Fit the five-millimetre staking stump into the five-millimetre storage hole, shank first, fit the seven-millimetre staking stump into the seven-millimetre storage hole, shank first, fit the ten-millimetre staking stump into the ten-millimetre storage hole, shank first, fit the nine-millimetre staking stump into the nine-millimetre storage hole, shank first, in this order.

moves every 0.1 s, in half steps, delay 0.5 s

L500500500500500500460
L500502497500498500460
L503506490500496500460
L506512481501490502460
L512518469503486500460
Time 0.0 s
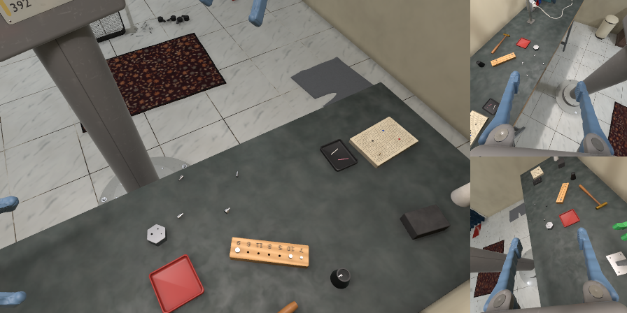C555 R414614289569562537531521407124e300596308 L489594399453567442428509569125e507607497

L517526455503478500460
L520536443504474502460
L523544431504466502460e498528464
L527548423506462501465e498532457
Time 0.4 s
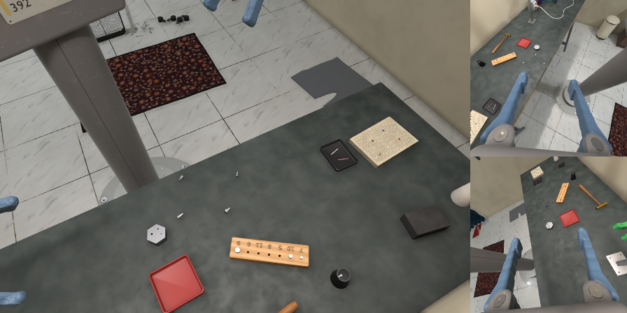C555 R414615289569562537531521407124e300596308 L489595398454567442427509567085e507607496

L530552416506458501500
L532554412506458501500
L532554412507456502500
L532554412506456501500e495532436
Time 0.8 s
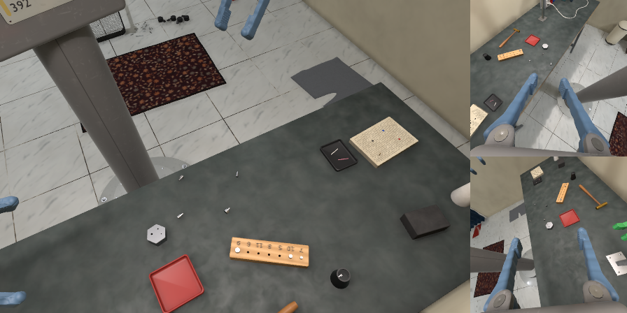C555 R414614289569562537531521407124e300596308 L493601388463568437417506556036e507610492

L532554412506456501500e492534432
L532556412504456502500e491534427
L533554413506456501500e500518433
L532554415506456501500e512496439
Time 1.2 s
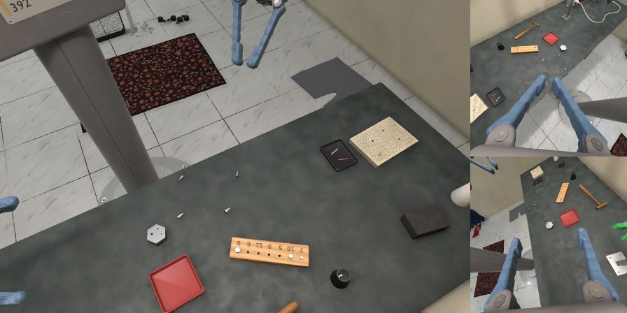C555 R414615289569562537531521407124e300596308 L498610373478571433406503534015e507615483

L533554413506456501500e522478442
L532556415506456501500e527470438
L532556415506456501500e530460433
L532556415507456502500e542432429
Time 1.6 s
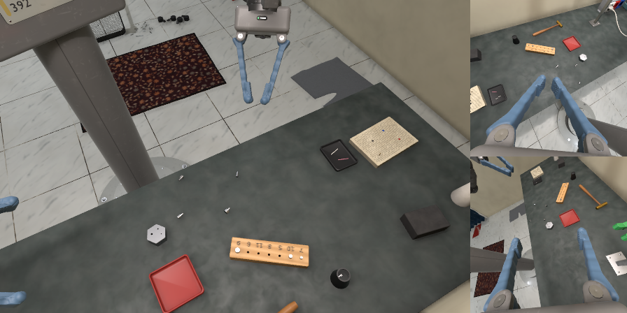C555 R414615289569562537531521407124e300596308 L504620357495573432400500508015e507620470

L533554416505456504500e550406423
L536554417504456502500e548394413
L533552423504458502500e530404406
L532548429506462501500e513424403
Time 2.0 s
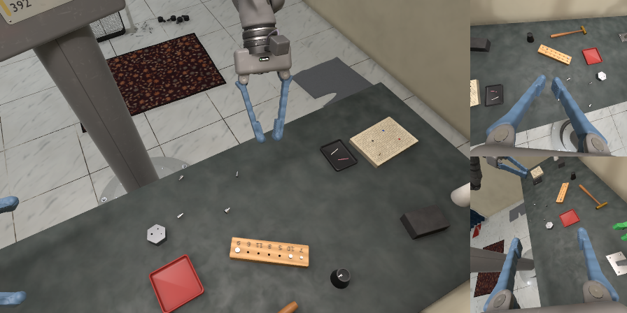C555 R414615289569562537531521407124e300596308 L509630342512576436402500481015e511616459

L528540440506468501500e498446412
L523532451504474502500e490466426
L517524463503480500500e489480444
L511516474501486502500e489490461
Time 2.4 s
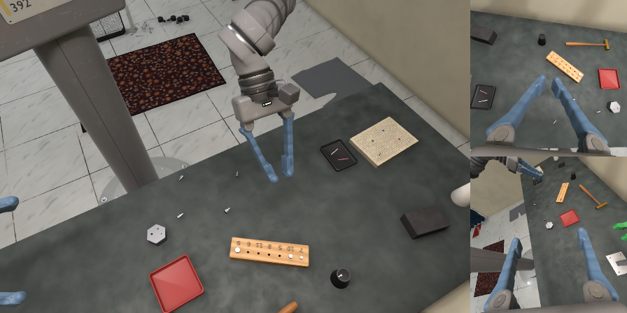C555 R414615289569562537531521407124e300596308 L515640326527578444410499456015e519599443

L505510484500492500500e493494478
L502506493500496500500e497498490
hold
hold
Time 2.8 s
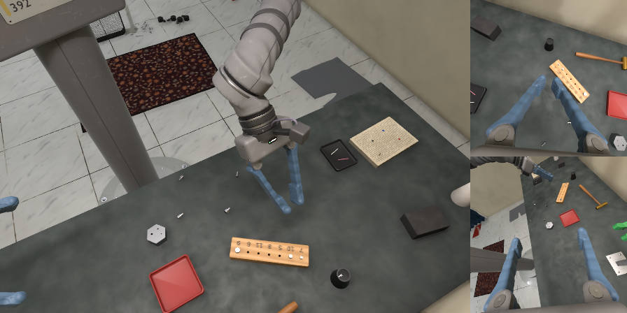C555 R414615289569562537531521407124e300596308 L519646317535580452419500441015e518592429

hold
hold
hold
L496504495500492500540e498488484
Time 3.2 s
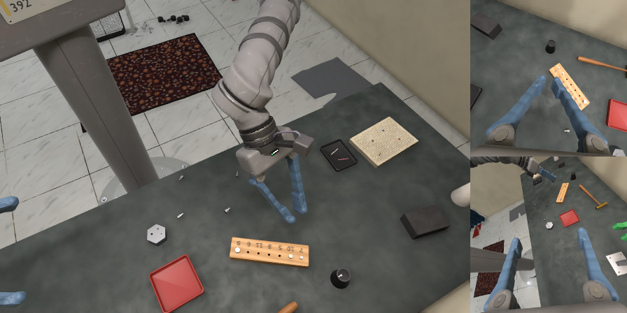C555 R414614289569562537531521407124e300596308 L520648315537580453422500438015e517591426

L492508489501482502540e493474463
L483516477501464502540e478456427
L479522471501448502540e461456400
L473528463501436502524e438458379
L472528461501432502500e420460370
L470528463503432500500e404466372
L472524466503436500500e396474383
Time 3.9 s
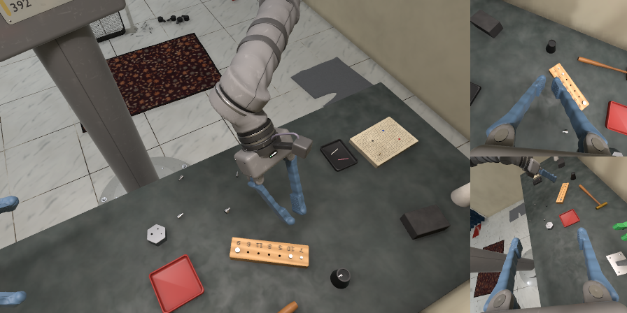C555 R414615289569562537531521407124e300596308 L519649314540581456426500433022e515587420

L475520473501448502500e406484410
L483512480500464500500e429488438
L490506490500480500500e459494468
Le482496486
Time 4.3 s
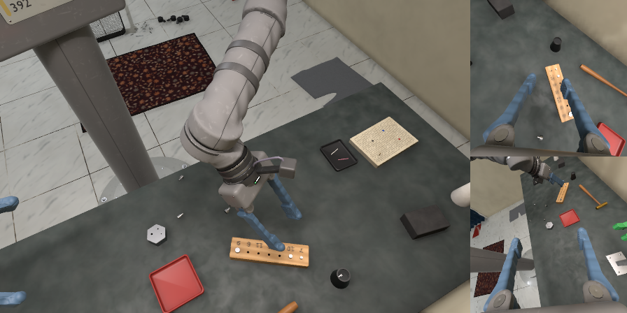C555 R414615289569562537531521407124e300596308 L514654307552582474456499410057e502580398

hold
hold
hold
hold
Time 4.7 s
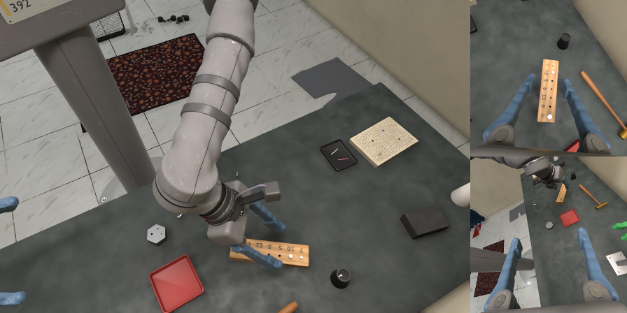C555 R414615289569562537531521407124e300596308 L510657303557582492485500401057e488578385

hold
L500510500
L500518500500502500500
L500526500e493506498
L501526502e491502494
L500524500e491502494
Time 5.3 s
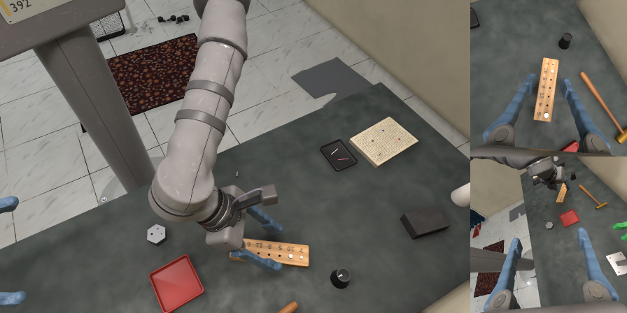C555 R414614289569562537531521407124e300596308 L510657302557582493487500401057e488578385

L500520500e492504496
L500514500e495502496
hold
hold
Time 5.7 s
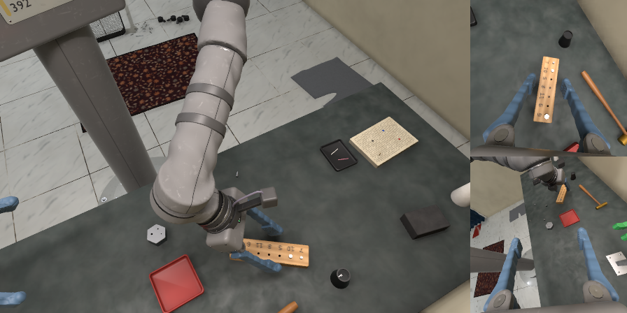C555 R414615289569562537531521407124e300596308 L510661302557582492486500401057e487579384

L500500500500500500480
hold
hold
hold
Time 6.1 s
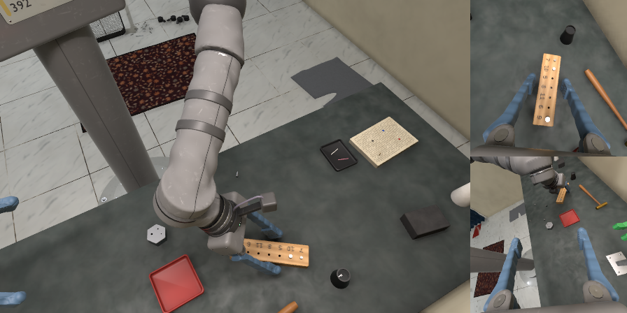C555 R414615289569562537531521407124e300596308 L510664302557582492486500401057e486579384

hold
hold
hold
L500500500500500500495
hold
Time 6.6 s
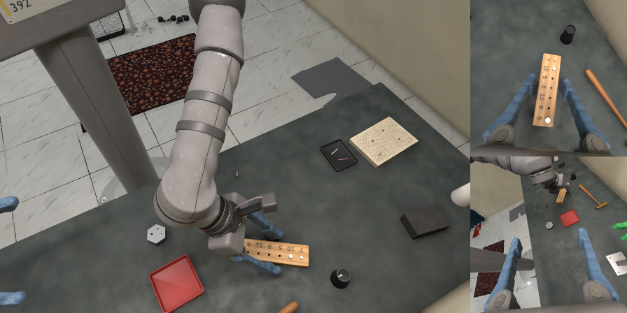C555 R414614289569562537531521407124e300596308 L510664302557582492486500401042e486579384

hold
L500494500
L500488500
L500488500
L500492500500500500510
L499498498500500500508
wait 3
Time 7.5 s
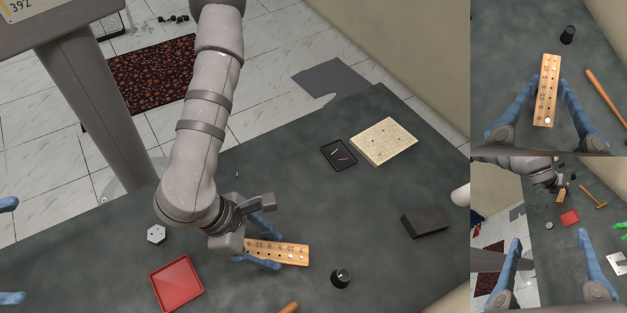C555 R414615289569562537531521407124e300596308 L510663302557582492486500401042e486578384

L500506500
L500512500
L500512500
hold
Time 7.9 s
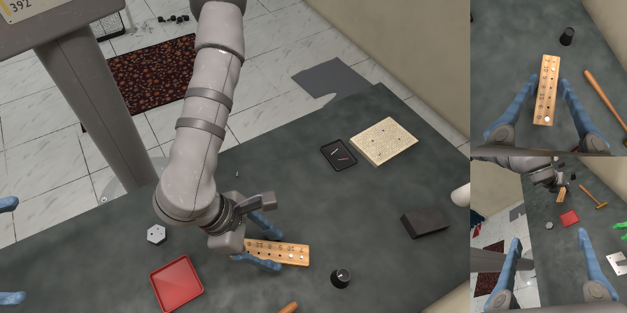C555 R414614289569562537531521407124e300596308 L510662302557582492486500401050e486578384

hold
hold
L501500502501500502487
hold
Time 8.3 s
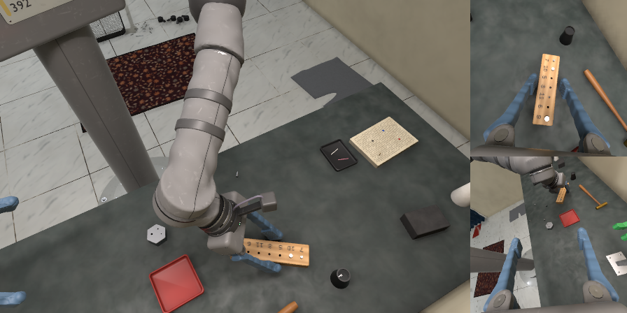C555 R414615289569562537531521407124e300596308 L510664302557582492486500401050e485579384

hold
hold
hold
hold
L500496500
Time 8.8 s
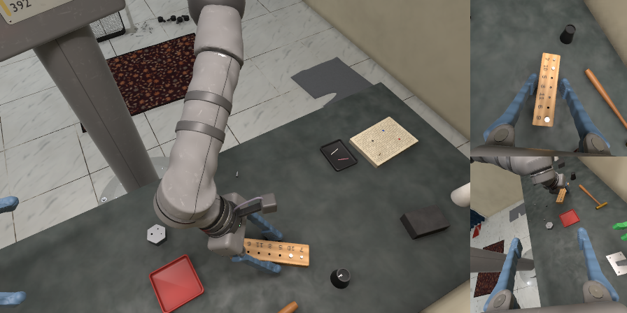C555 R414614289569562537531521407124e300596308 L510664302557582493486500401050e486579384

L500490500
L500488500
hold
L499496498500500500514
hold
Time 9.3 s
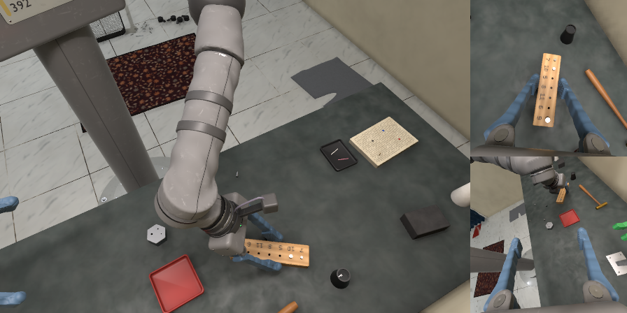C555 R414615289569562537531521407124e300596308 L510664302556582493486500401042e486579384

hold
hold
hold
hold
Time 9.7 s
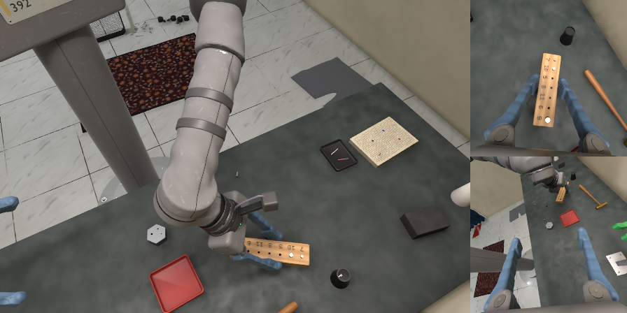C555 R414614289569562537531521407124e300596308 L510663302556582493486500401042e486578384

hold
hold
hold
hold
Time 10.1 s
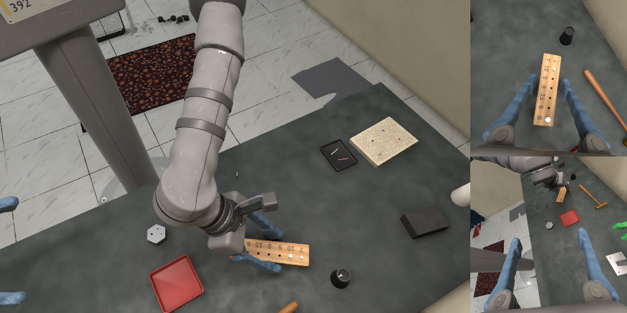C555 R414614289569562537531521407124e300596308 L510662302556582493486500401056e486578384

hold
L500506500500500500494
L500512500
hold
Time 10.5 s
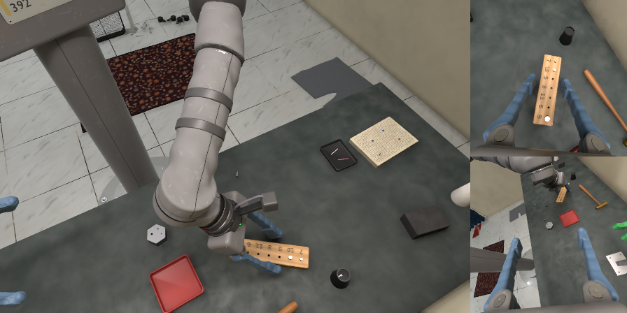C555 R414614289569562537531521407124e300596308 L510662302556582493486500401056e486578384

hold
hold
L500502503500500500487
hold
hold
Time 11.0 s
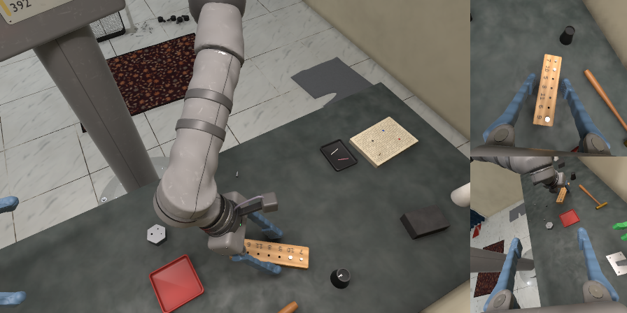C555 R414615289569562537531521407124e300596308 L510664302556582493486500401056e485579383

L500502500
L500500500
L500494500
L500490500
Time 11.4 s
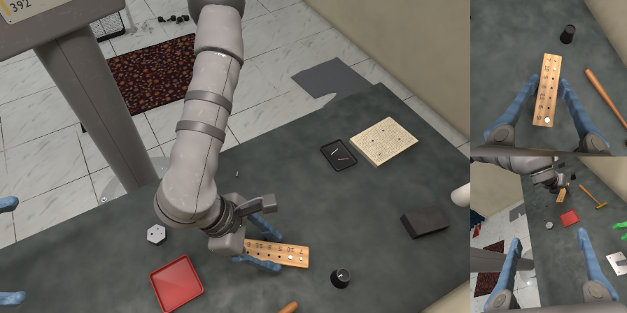C555 R414614289569562537531521407124e300596308 L510664302557582492486500401042e486579384

L502488499
L502492499500500500514
hold
hold
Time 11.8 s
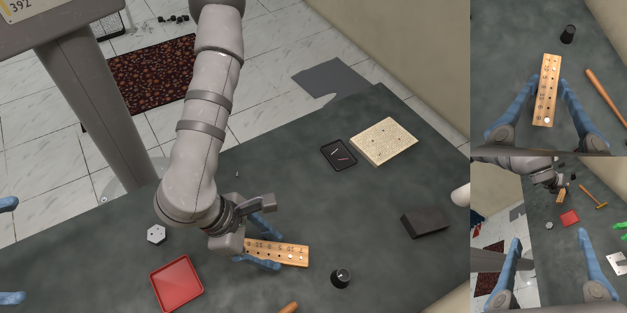C555 R414614289569562537531521407124e300596308 L510664302557582492486500401042e486579384

hold
hold
hold
hold
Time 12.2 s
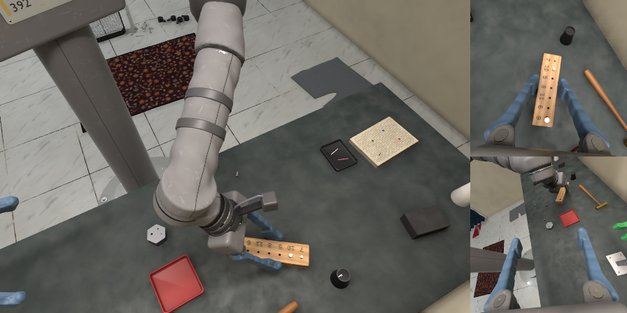C555 R414614289569562537531521407124e300596308 L510662302556582493486500401042e486578384

hold
L500496500
L500490500
L502478499500502500500
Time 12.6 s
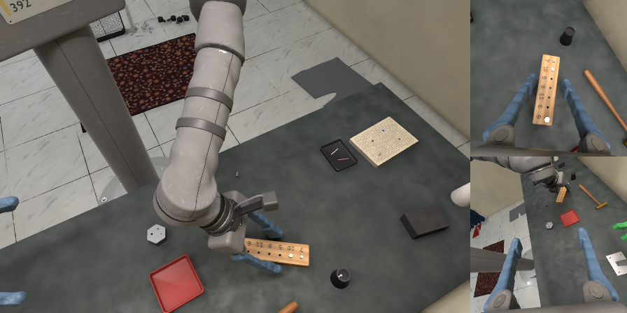C555 R414614289569562537531521407124e300596308 L510662302557582493486500401056e486578384

L505472496500508500460
L512474493499522498460
L524480489499536498460
L535488487499550498500e562480547
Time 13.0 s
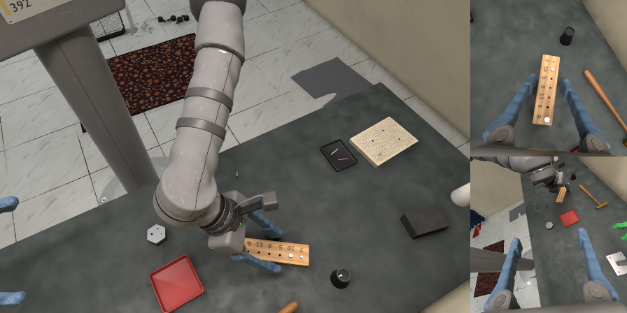C555 R414615289569562537531521407124e300596308 L510662302557582493486500401056e486578384

L540494483500560500500e566486556
L543498481498566501467e566494563
L543498481497566500500
L538500484497562500500
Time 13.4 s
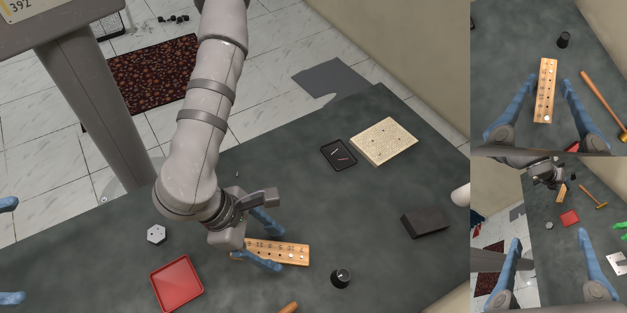C555 R414614289569562537531521407124e300596308 L512657301556582488478500402056e491574387

L531504487497552500500
L522508489497536500500
L512514493499522498500
L506514498500510500500
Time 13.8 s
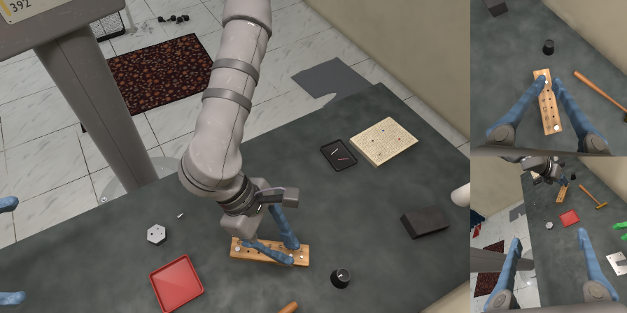C555 R414614289569562537531521407124e300596308 L519656298549581468445500417016e502572397

L502512499
hold
hold
L500500500
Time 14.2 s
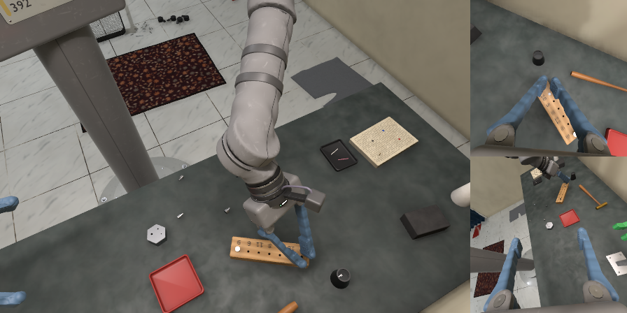C555 R414614289569562537531521407124e300596308 L524657296538581455423500436008e508574403

hold
hold
hold
hold
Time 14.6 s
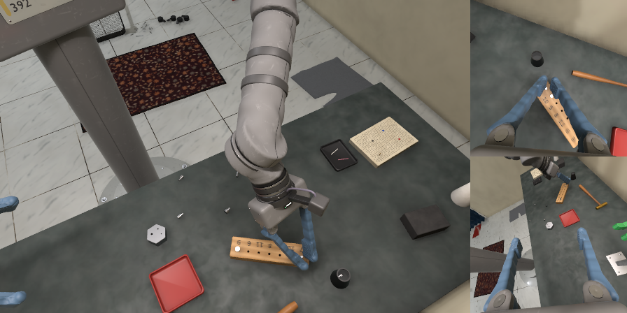C555 R414614289569562537531521407124e300596308 L524659296536581454421500438008e507575403

L499502506
L500504510
L502506509
L502510506
L501520502
L500528500
L500526500
L498526501500500500497
hold
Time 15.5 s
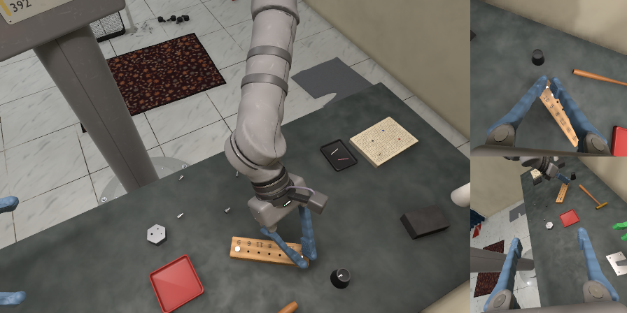C555 R414614289569562537531521407124e300596308 L524660297536581454421500438008e508576404

hold
hold
hold
hold
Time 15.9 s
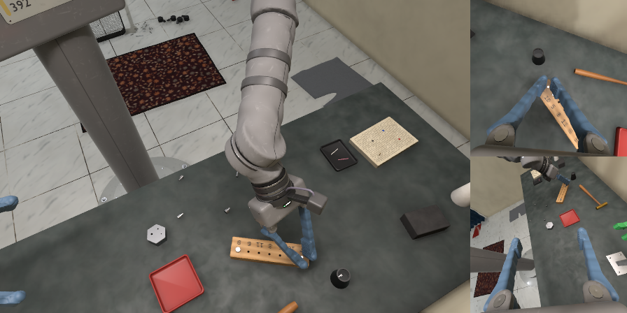C555 R414614290569562537531521407124e300596308 L524661297537580453421500438008e508577404

hold
hold
hold
hold
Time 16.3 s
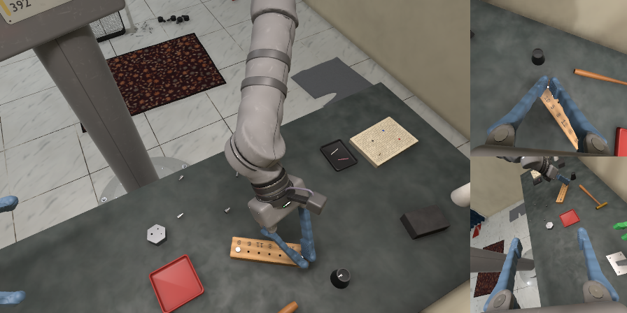C555 R414614290569562537531521407124e300596308 L524661297537580453421500438004e508577404

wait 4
L500512503
L500502503
L500498503
L501496502
L500494500
L500492500
hold
hold
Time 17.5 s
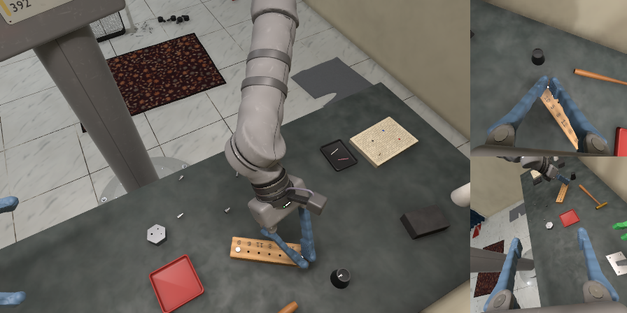C555 R414615289569562537531521407124e300596308 L524661297537580453421500438004e508577404

hold
L500496500
L500494500
L500492500
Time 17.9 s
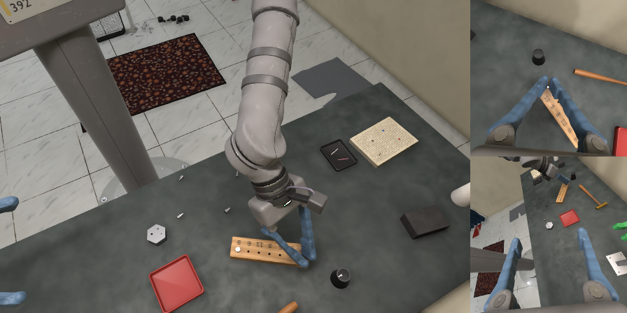C555 R414614289569562537531521407124e300596308 L524660297537580453421500438004e508576405

L500492500
L499486498
L497482500
L488482501
L480486503
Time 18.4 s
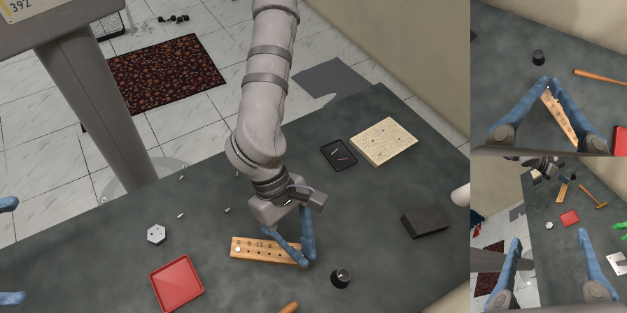C555 R414614289569562537531521407124e300596308 L524659297537581453421500438004e509575405

L465492503
L458498504
L458502504
L466506505
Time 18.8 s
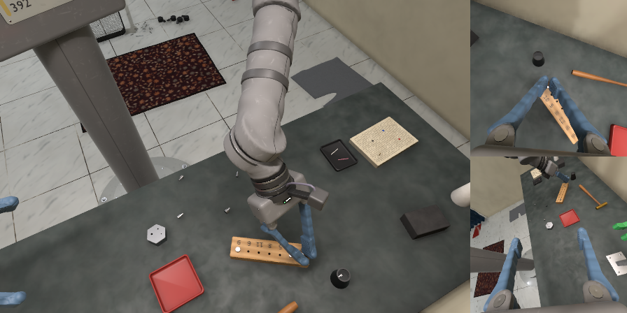C555 R414614289569562537531521407124e300596308 L524656297537580453421500438004e509574405

L478510504
L487514502
L496514501
L500510500
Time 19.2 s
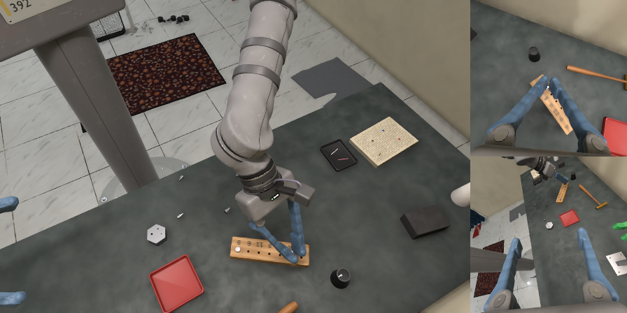C555 R414615289569562537531521407124e300596308 L517655298537580453421500438004e509573405

L500506500
hold
hold
hold
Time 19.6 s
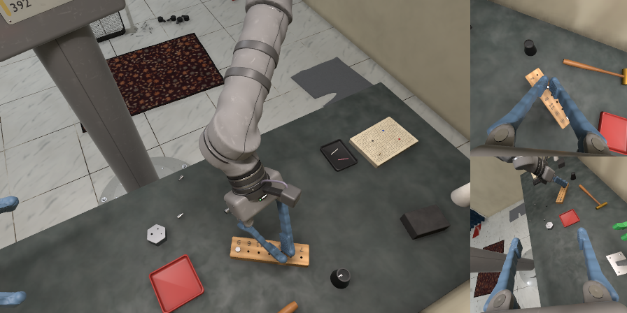C555 R414615289569562537531521407124e300596308 L514657298537580453421500438004e508573404

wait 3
L500502500
L500504503
hold
L498504501
L500504500
L500506500
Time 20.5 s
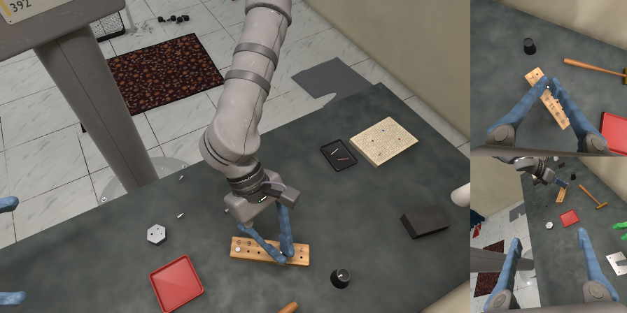C555 R414614289569562537531521407124e300596308 L514658298537581453421500438004e508574404

hold
L500504500
hold
L500504500
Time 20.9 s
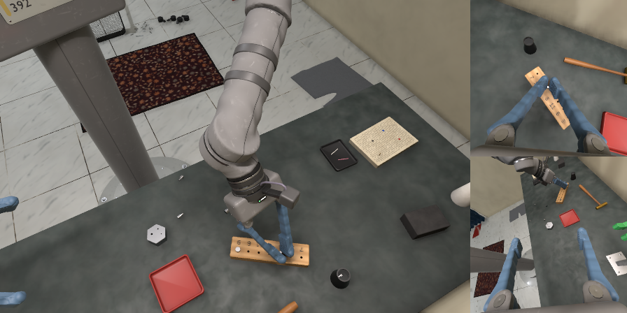C555 R414614289569562537531521407124e300596308 L514659299537581453421500438004e508574404

hold
hold
L500502500
L500504500
